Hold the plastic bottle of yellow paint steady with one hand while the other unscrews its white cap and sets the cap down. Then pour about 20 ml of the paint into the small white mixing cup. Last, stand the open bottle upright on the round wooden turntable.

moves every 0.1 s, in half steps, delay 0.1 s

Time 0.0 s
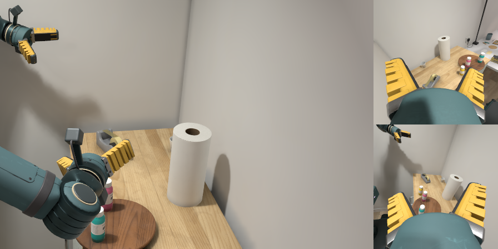C528 R468618428502511599592461502087e393573376 L406614564595519476471532410087e322567509

hold
R497504510496502499500 L506508491498502499500
R494512523490506499500 L518522480496506501500
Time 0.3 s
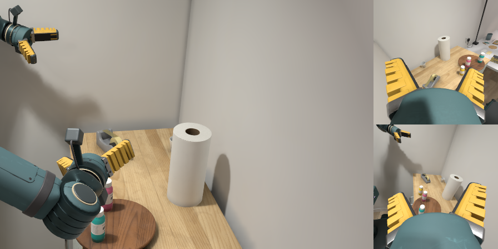C528 R468618428502511599592461502087e393573376 L406614564595519476471532410087e322567509

R491524543484514500500 L534540465493512502500
R486534561475518500500 L548558452491518502500
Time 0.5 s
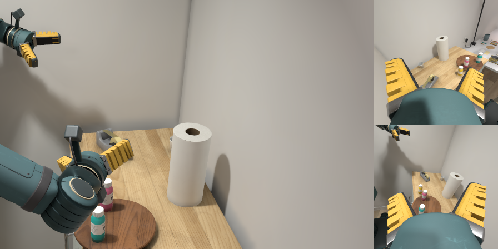C528 R468619432505516599592461501087e391572376 L408617561594519473468530410087e323567510

R483538572471522501500 L554566442489522503500
R482540576469522500460 L557570438489522503476
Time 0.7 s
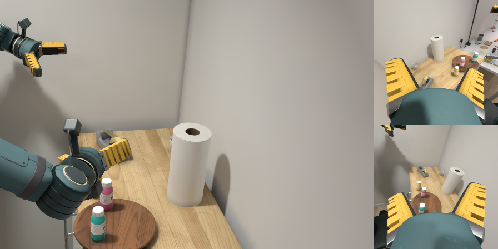C528 R466623439512525596592461499087e388571377 L414623555592518466462527412087e325567515

R481542572468522502460 L555568440490520506500
R482540570470522505471 L555568440490520506500
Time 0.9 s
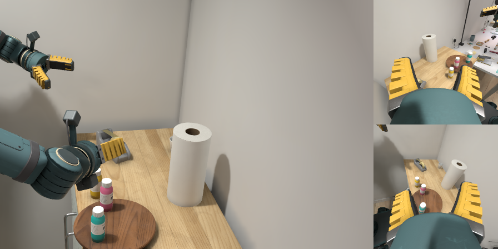C528 R464628447520536591592461495065e385570378 L420631548589518457454522414066e329569521

R483540572469522506500 L555568440490522506500
R483542574469522506500 L554572442490522506500
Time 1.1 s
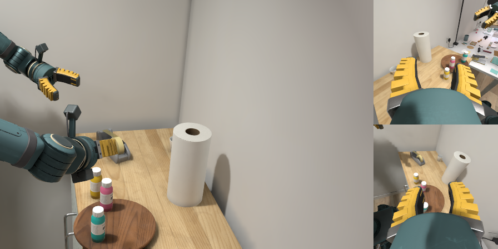C528 R462632455526546585593463492048e384570379 L426638541585518450447518417064e334570527

R485538566473520508500 L548564450490520506500
R486528552478516507500 L537554460493516504500
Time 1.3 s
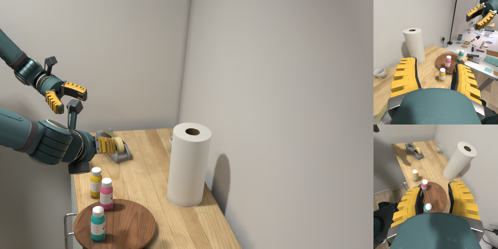C528 R461637463530556577593465489048e385569381 L432646535580518442440514421064e341573534

R489522543482514506500 L529546466495512505500
R489522543484514506500 L525546467495512505500
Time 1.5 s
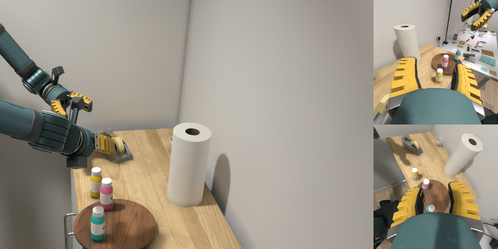C528 R459640468533563571593466487048e388569383 L435651531576518438436511424064e347577539

R491524541486512507500 L523544475495512505500
R491522541486512507500 L522544479495510503500
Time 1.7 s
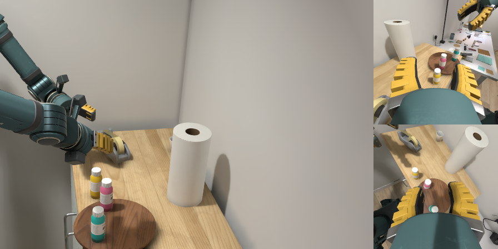C528 R459641472534566567593467485048e390569385 L437655528574518435433509426064e352580543

R490522539484512506500 L520544480497510503500
R489524543483514508500 L515548483497512505500
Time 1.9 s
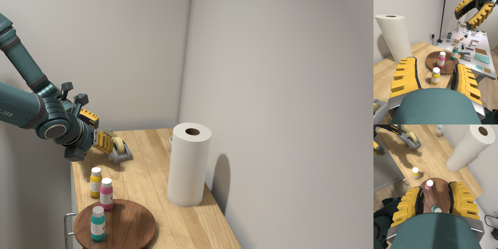C528 R458644477536571560593469482048e392569390 L440661525570517431429506430064e357583546

R488530553480516511500 L512558487495512505500
R488530555480516511500 L506562491495510505500
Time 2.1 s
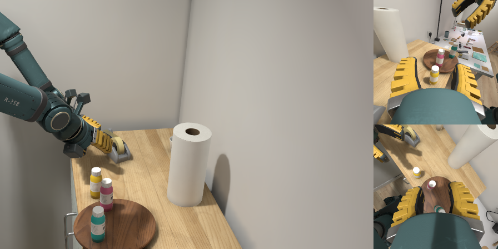C528 R456647482536576554593471479048e393568396 L442666524566518427426504433064e361587549

R487524548483514510500e489498582 L503554497497508503500
R490516532488510507500e487500565 L501538498499508504500
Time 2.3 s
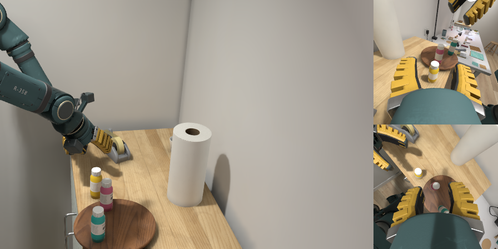C528 R455651488535581546593473476048e393568406 L442673523564517425424501436064e366592553

R493510521493506504500e491500543 L501524498
R497508512497504503500e495500526 L501514498499502502500
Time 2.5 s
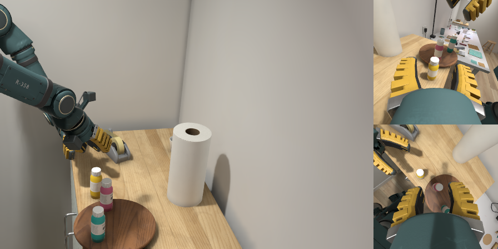C528 R454652491535584542593474474048e392568413 L442677523561518423422500438064e369595555

L500506500
R499500502500500500500
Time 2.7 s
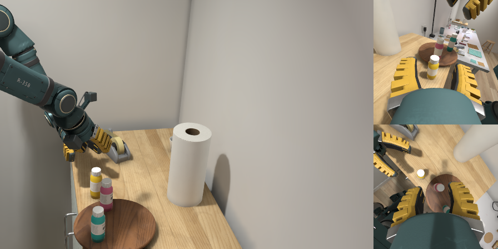C528 R454653492534585540593475473048e391568416 L443678523561518423422500438064e370596555

hold
hold
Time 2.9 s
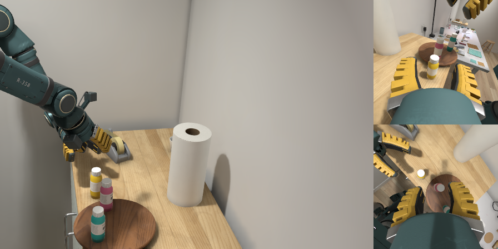C528 R454653492534585541593475473048e391568417 L442678523561518423422500438064e370596555

R498506508493496502500 L505516495
R498512516487490503500 L511536488
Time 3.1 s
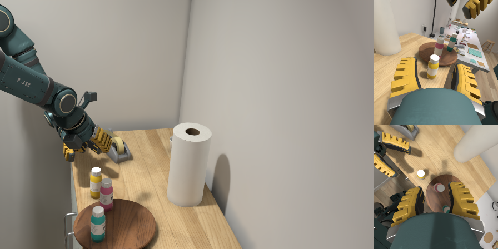C528 R454653492534585540593475474048e391568417 L442678523561518423422500438064e370596555

R499522527480484505500 L517556482
R499526535475478508500 L523564475
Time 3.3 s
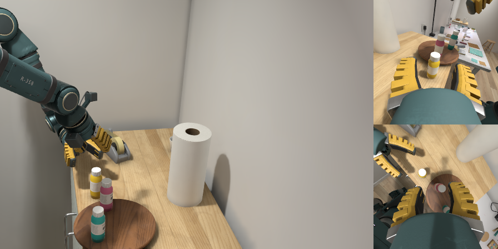C528 R454654495531588537595475480048e392568419 L444683521561518423422500438064e373599557

R496528538473476509500 L529556466
R497528536473476509500 L531538461
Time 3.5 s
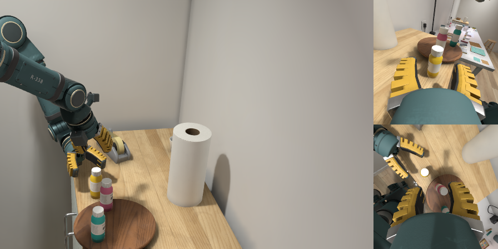C528 R454657499525592530597477491048e395570425 L447690518561518423421500438064e377605559

R495528536474476512500 L529522462
R495532536474476514500 L525510469
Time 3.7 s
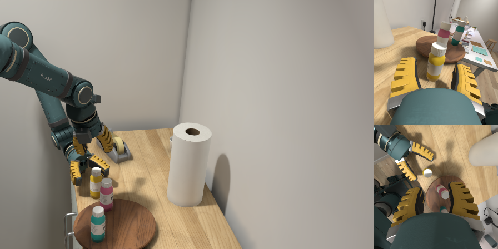C528 R453660502519596522598480501048e398573431 L450694513561517423421500438064e382609559

R497538534476476514500 L518504480500500500500
R498544531478478515500 L511502488500500500460
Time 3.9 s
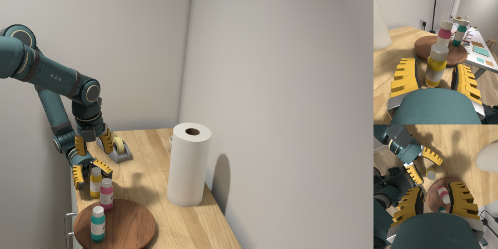C528 R453663505514598516598485509048e402577437 L452694511561518423421500438064e384611559

R497552520480486513500 L504500493500500500460
R499554510484492512500 L501500498500500500460
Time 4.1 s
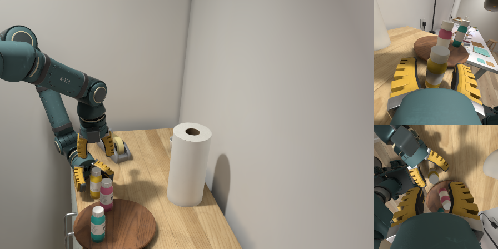C528 R453667509507599509598491518048e406581443 L453695510561517423421500438064e385611558

R499542502490498508500 L500500500
R500526500495500505500
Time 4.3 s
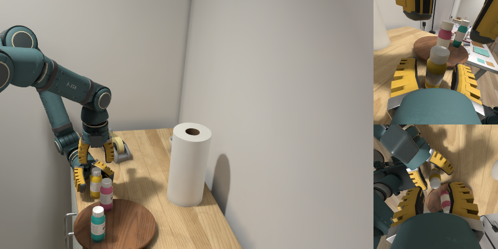C528 R453675510501600502597498522048e408585448 L453695509561517423421500438060e385611558

R500514500 L500498500500500500460
L500500500500500500469
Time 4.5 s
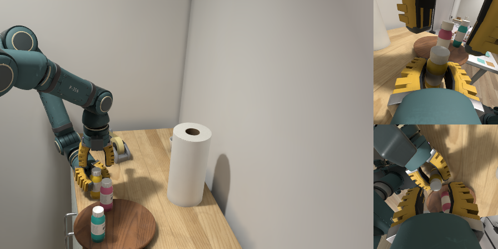C528 R453677510500600500597500522048e409587450 L453695509561517423421500438031e385611558

R500500500 L500500500
hold
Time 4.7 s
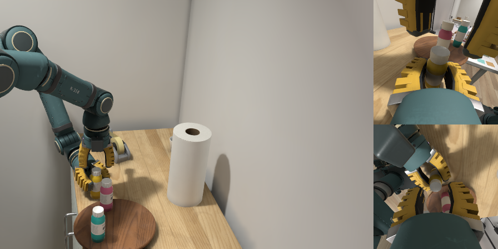C528 R453677510500600500597500522048e410587450 L453695509561517423421500438031e385611558

hold
hold
R500510500
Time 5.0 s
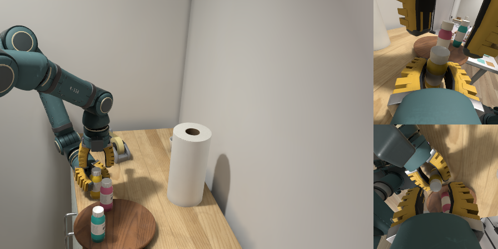C528 R453677510500600500598500522048e410587450 L453695509561518423421500438031e385611558

R500520500
R500526500
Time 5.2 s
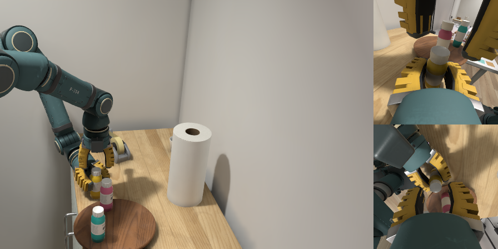C528 R453679510500600500598500522048e410588450 L453695509561517423421500438031e385611558

R500526500
R500520500
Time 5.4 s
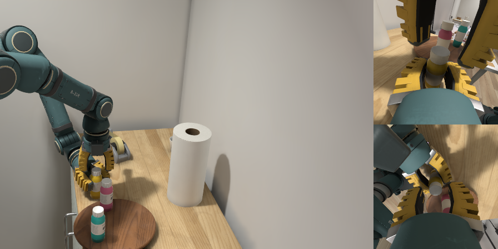C528 R453681510500600500598500522048e410589451 L453695509561518423421500438031e385611558

R500514500
hold
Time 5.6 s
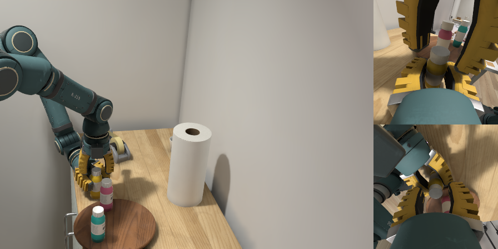C528 R453683510500600500598500522048e411589452 L453695509561517423421500438031e385611558

hold
R500500500500500500460
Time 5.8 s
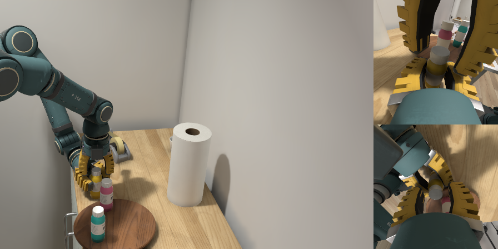C528 R453684510500600500598500522048e411590452 L453695509561517423421500438031e385611558

R500500500500500500460
R500500500500500500460
hold
R500500500500500500460
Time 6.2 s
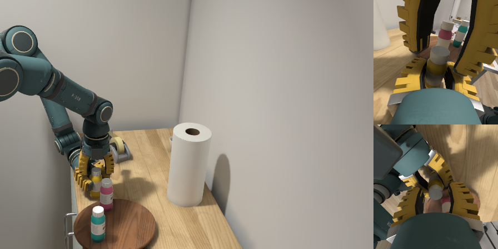C528 R453684510500600500598500522045e411590452 L453695509561517423421500438031e385611558

R500500500500500500475
hold
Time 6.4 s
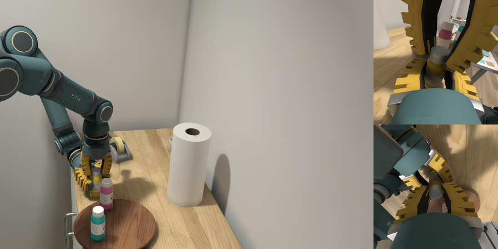C528 R453684510500600500598500522022e411590452 L453695509561518423421500438031e385611558

hold
hold
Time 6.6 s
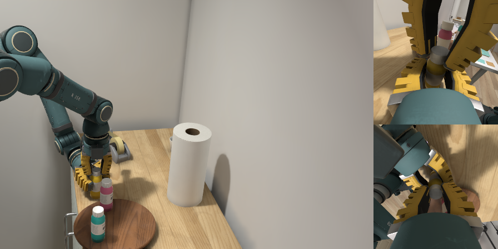C528 R453683510500600500598500522021e411590452 L453695509561518423421500438031e385611558

hold
hold
